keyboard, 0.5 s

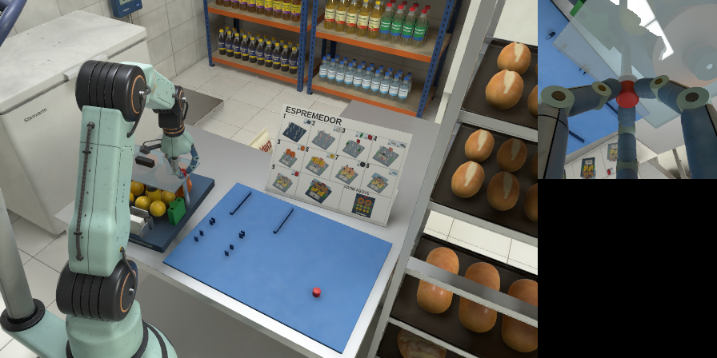R -255 844 997, 2 100 3, 9 -3 100, 15, tips 0 -15 145, 13 8 145, -15 8 146. Base. Camera 1022, 0 66 75, 100 -1 0

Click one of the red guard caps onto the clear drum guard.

> f5 x15 thumb 0 1 -1 index 0 -1 0 middle -1 1 1
